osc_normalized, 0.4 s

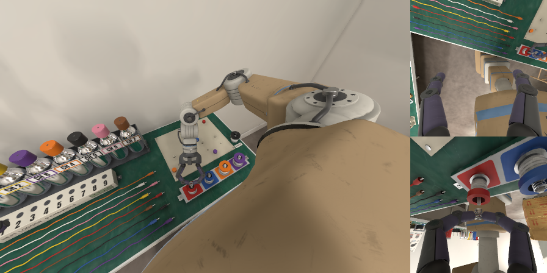R 248 -180 82, -45 49 -75, -74 -67 0, 10, tips 0 -14 130, 0 13 131. L 294 183 448, 0 0 -100, 0 -100 0, 126, tips 0 75 146, 0 -74 147. Base. Head -49 51. Camera 68 -59 664, 41 -48 -77, -76 -65 0

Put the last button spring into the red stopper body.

[0.005, -0.003, -0.027, 0.000, 0.000, 0.000, 1.00, 0.000, 0.000, 0.000, 0.000, 0.000, 0.000, 0.000, 0.000, 0.000, 0.000, 0.000, 0.000, -1.00, 0.000, 0.000, 0.000, 0.000, 0.000, 0.000, 0.000, 0.000, 0.000, 0.000, 0.000]
